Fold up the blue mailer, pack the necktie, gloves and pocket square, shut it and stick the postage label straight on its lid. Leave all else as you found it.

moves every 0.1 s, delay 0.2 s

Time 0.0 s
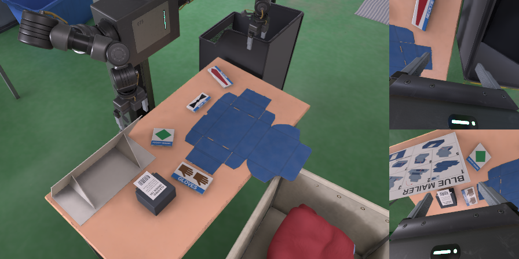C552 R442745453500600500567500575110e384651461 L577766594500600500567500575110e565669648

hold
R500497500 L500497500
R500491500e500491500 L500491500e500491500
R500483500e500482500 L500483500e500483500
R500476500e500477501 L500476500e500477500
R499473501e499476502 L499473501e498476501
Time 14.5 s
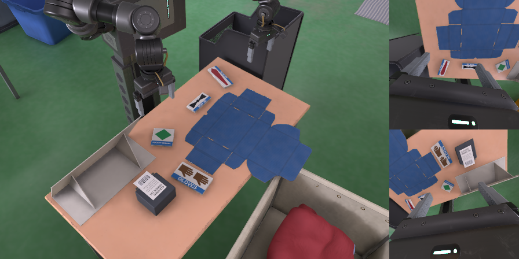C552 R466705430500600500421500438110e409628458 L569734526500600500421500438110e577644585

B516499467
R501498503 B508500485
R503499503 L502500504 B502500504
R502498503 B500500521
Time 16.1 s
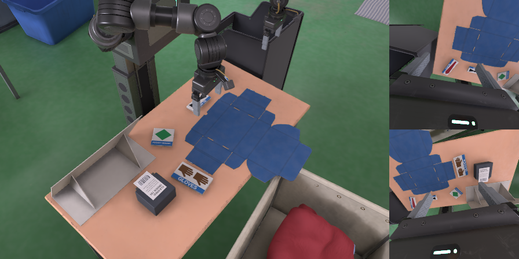C552 R514705436500600500442500419110e452628447 L585734557500600500442499419110e576644616

R497500498
hold
L501500500
hold
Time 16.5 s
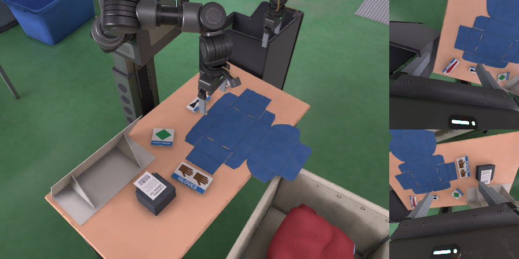C552 R515705436500600500443500418110e452628447 L585734558500600500443500418110e576644616

hold
hold
hold
R501510500500500500460 L501509495500500500460
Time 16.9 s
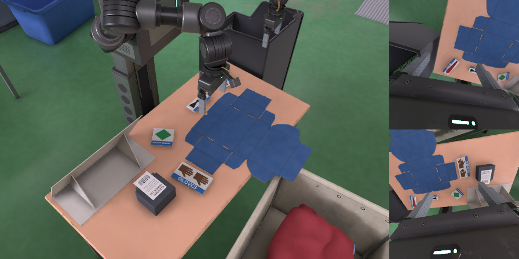C552 R515705436500600500443500418110e452628447 L585734558500600500443500418110e576644616

R504522501500500500460 L504521490500500500460
R509541501500500500460 L508539481500500500460e515531478
R512555501500500500460 L511552474500501500460e517540470
R514563501500500500460e518539479 L512560471500501500460
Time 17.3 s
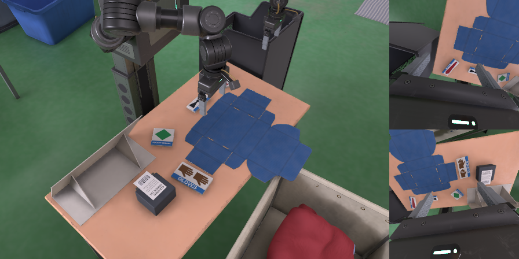C552 R515709437500600500443500418099e453630445 L585738556500600500443500418102e577646614

R513564501500501500460e520544480 L511560470500500500460
R512563502500501500460 L510560471500500499460
R511563503500500499460e520547486 L510560471499501499460e504549464
R512563503500500499460e520548489 L511560471499501499470e501554466
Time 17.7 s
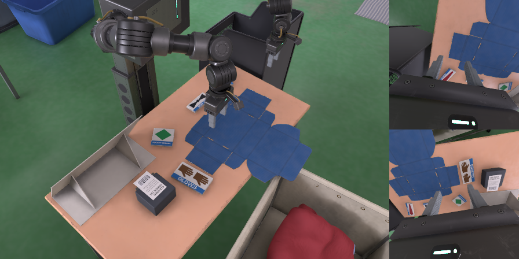C552 R520733437500600500443500418055e460645437 L590761545499600500442500419044e583663600

R513563502 L511560471
R514563502 L511560473
R512563502 L510558476
R512563503e520550503 L506547485e490544478
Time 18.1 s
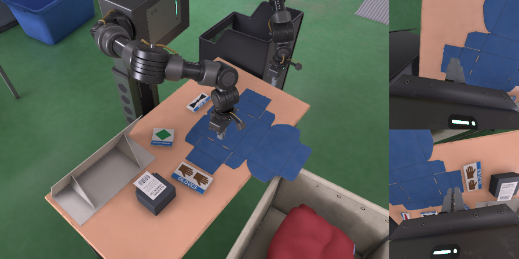C552 R525759438500600500442500419000e469664434 L594785533499600500441500419000e583684585

R512562502e518551505 L502532494e494532491
R511562503 L501516500
R510560503
R506547502
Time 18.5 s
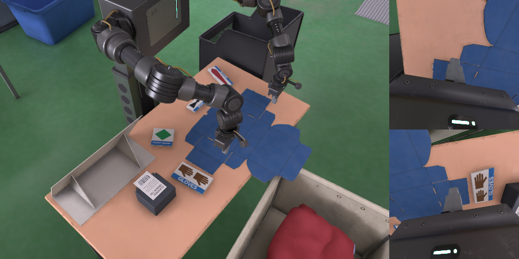C552 R531788439500600500442500419000e479689436 L597806527500600500441500419000e579702575

R502532500
R500516499
L499500500
hold
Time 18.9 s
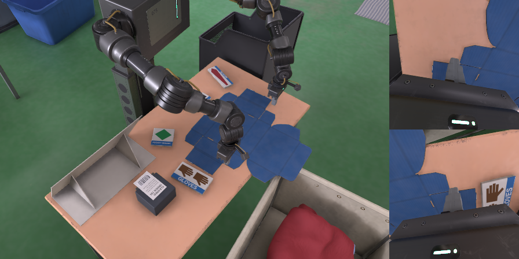C552 R533805440500600500442500419000e483699439 L597806527500600500441500419000e579702575

hold
R501499500500501500500
hold
hold
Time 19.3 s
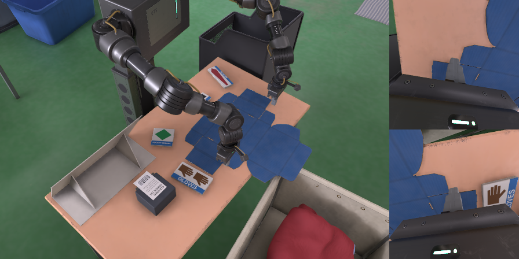C552 R533806440500600500442500419000e483700440 L597806527500600500441500419000e579702575

R500506501 L500505499
R501513501 L499512498
R502519501 L498519496
R502521500 L499521495
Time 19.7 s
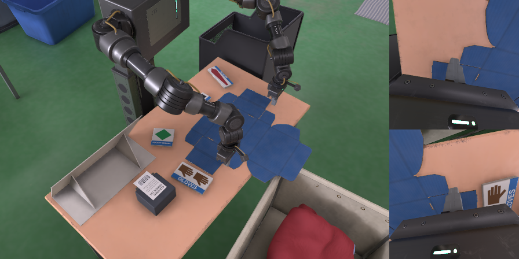C552 R533807440500600500441500419000e483701440 L597807527500600500441500419000e579703575

R502517500 L499518497
R501512501e501514504 L499512499
R500508501e500511502 L500508500
R499507500e498508501 L500506501
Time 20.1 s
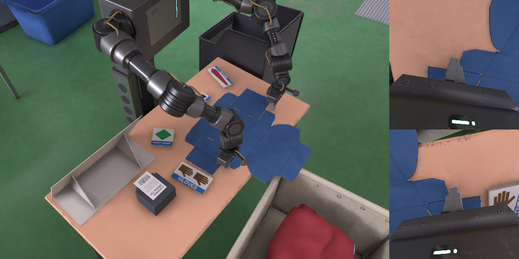C552 R534815440500600500441500419000e485707443 L596815525500600500441500419000e576709572

hold
hold
hold
R502502503 L498502497
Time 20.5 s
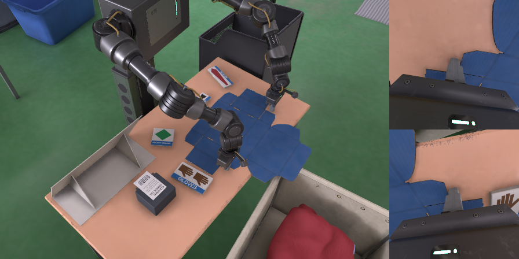C552 R534817440500600500441500419000e485710443 L596817525500600500441500419000e575711571

R504502505 L497501495
R505501507 L495501493
R504501506 L497501494
R503498504 L497498496
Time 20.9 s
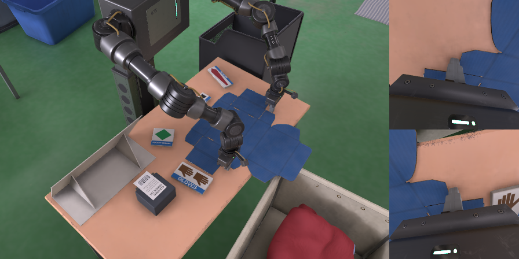C552 R535817441500600500441500419000e486710444 L595817524500600500441500419000e575711570

R502495504 L498495496
R503491504 L498491496
R503489504 L497488496
R503486505 L496486495
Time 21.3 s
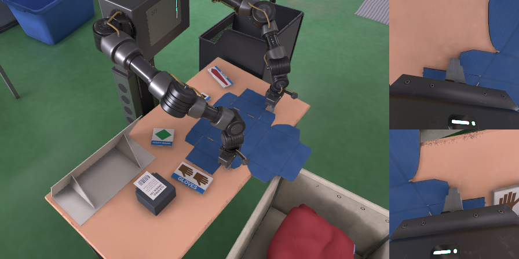C552 R535816441499600499441499419000e486710444 L595816524501600501442501419000e575710570

R503485506 L496485494
R505484507 L495484492
R507484508 L493484491
R508484510 L492485490
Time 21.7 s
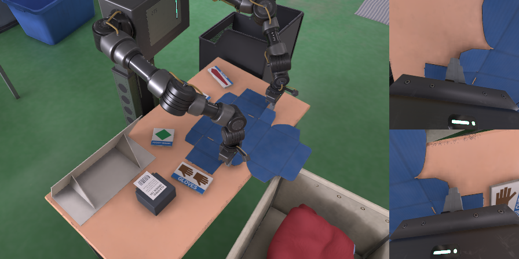C552 R536810442499600499441499419000e485706443 L594810523501600501441501419000e576707570

R507486510 L493487490
R501491502 L499491498
R494497492 L506497508
R489509484 L512508516
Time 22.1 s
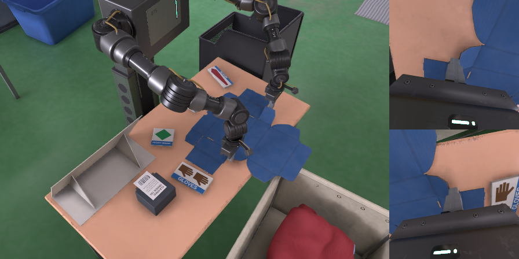C552 R538804445500600500441500419000e486701443 L592804520500600500441500419000e576702570

R488519483 L512518517
R492527490 L507527510
R499527498 L502528502
R504520505 L497520495
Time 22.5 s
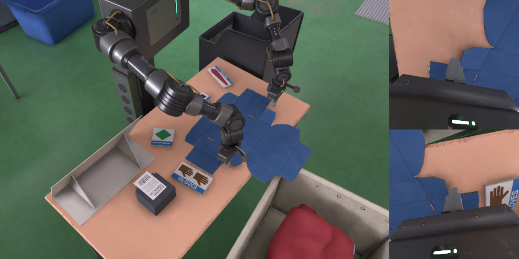C552 R534810439500600500441500419000e483705440 L597810526500600500441500419000e578706573

R505508507 L495508493
R506495508 L494495492
R504488508 L494488494
R504484507 L495484494
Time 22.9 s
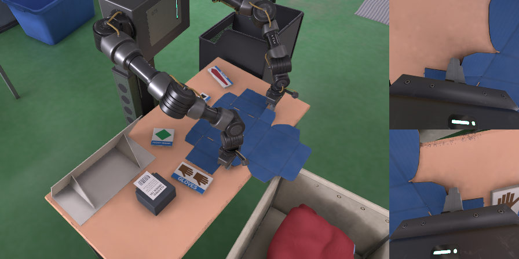C552 R535815442500600500441500419000e485709443 L595815523500600500441500419000e575710570

R505485507 L494485493
R506486508 L493485491
R507486510 L492486489
R509486513 L491487486
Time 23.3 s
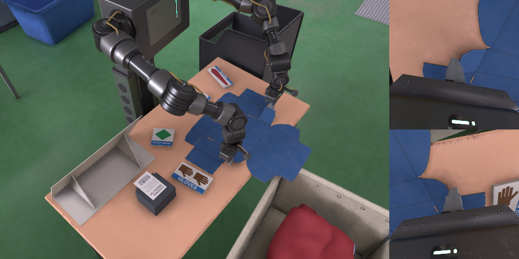C552 R537810444500600500441500419000e486706443 L593810522500600500441500419000e576707570

R511488515 L489488484
R512491518 L486491482
R514494520 L485494479
R515496520 L485496478
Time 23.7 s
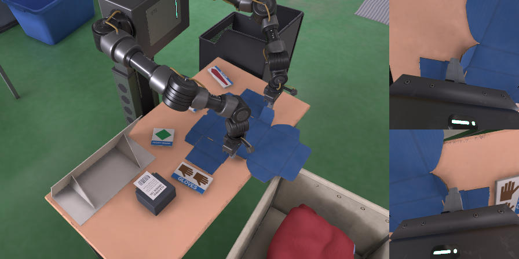C552 R541804450500600500441500419000e489702446 L589804516500600500441500419000e574703566

R516499522 L484498478
R515505522 L484505479
R515511522 L485511479
R513516518 L487517482
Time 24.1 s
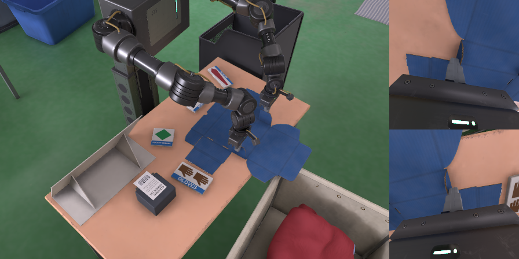C552 R547803458500600500441500419000e494703453 L583803507500600500441500419000e569704559

R511519515 L489519485
R508519510 L492519490
R505518508 L495518493
R503514504 L497514496
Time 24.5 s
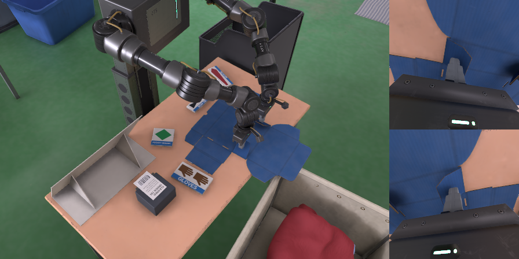C552 R552810465500600500441500419000e499709461 L578810500500600500441500419000e561710552

R501508503 L498508498
R497493501 L498493503
R490480501 L496481509e519478513
R479475500 L493475520
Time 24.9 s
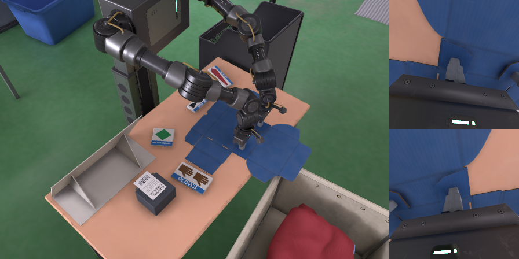C552 R552813466500600500441500419000e500712463 L577813500500600500441500419000e559713550

R468479502e478476464 L489479530
R458487501 L487486539
R453493500 L485493544
R450498499 L484498547
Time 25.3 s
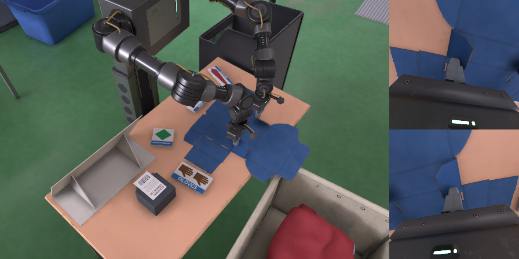C552 R541805466501600500441500419000e492703449 L573805511501600500441500419000e572703563

R451499500 L484499547
R450502502 L482502547
R451505504 L481504546
R451508506 L480507545
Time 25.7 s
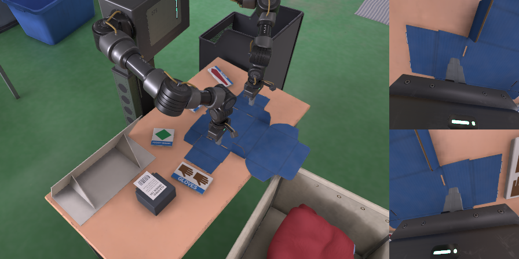C552 R521804466501600500441500419000e479702436 L567805530501600499441500419000e581702579

R452509506e476506484 L479509544e508505526
R452510506e477506486 L479510543
R454509506 L480510541
R464507505 L484508533
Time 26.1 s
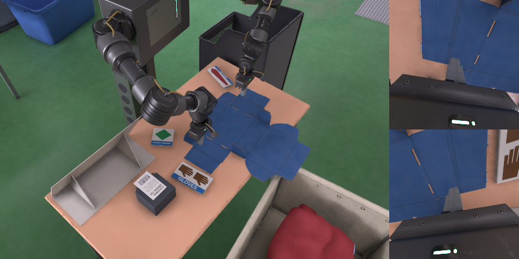C552 R501808469501600500441500419000e468704429 L558808548500600499441500419000e585704591

R476505504 L489505523
R488503502 L495502511
hold
hold
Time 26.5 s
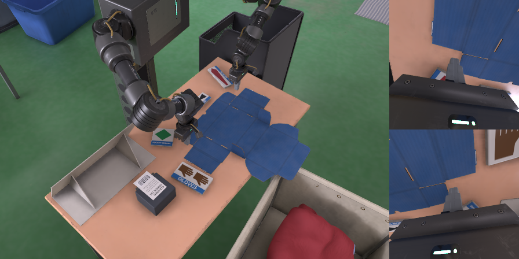C552 R489810470500600500441500419000e463707426 L553810558500600500441500419000e586706597

hold
hold
R500503501 L498504500
R499508503 L496508500
R499513505 L494513501
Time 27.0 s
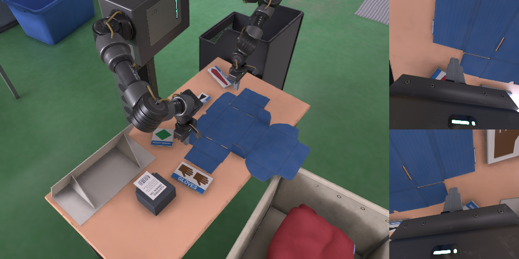C552 R489810470500600500441500419000e463707427 L553810558500600500441500419000e586707597

R499516506 L494516500
R499514505 L494514499
R501509504 L496509498
R502504504 L497504497
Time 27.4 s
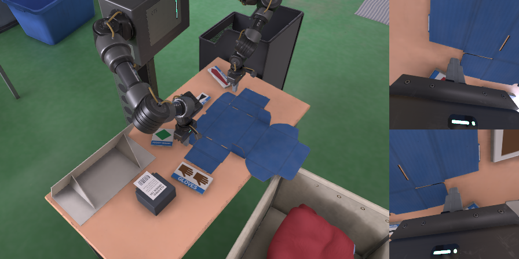C552 R489815472500600500441500419000e464711428 L551815558500600500441500419000e585711596

R503501505 L497502496
R504501506 L496502494
R504500505 L495501493
R503498503 L496498495
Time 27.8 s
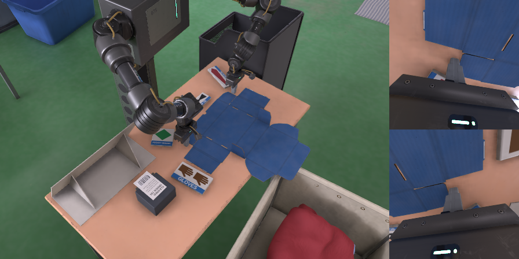C552 R490817473500600500441500419000e465713429 L550817557500600500441501419000e584713594

R502494502 L497495496
R502491503 L497491496
R503488504 L497489496
R504487505 L497487495
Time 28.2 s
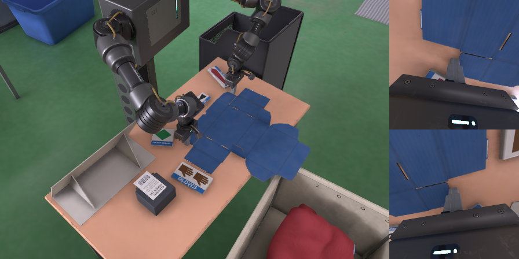C552 R490816474499600499441499419000e466712429 L550816556501600501441501419000e584712593

R504485506 L497486495
R505484507 L495484493
R506484508 L494483491
R507484510 L493483489
